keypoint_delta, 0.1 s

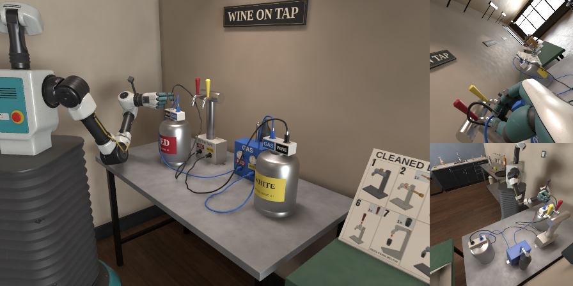R -215 270 1527, 89 2 45, 45 -12 -89, 9, tips 16 35 123, 23 59 124, 6 60 125, -10 43 56, -22 42 51. Base. Camera 1363, 0 32 95, 100 -1 0

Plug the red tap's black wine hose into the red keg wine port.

R500500500504499492496501508t500515494i499494498m499491496r499500499l501499500 B500500500
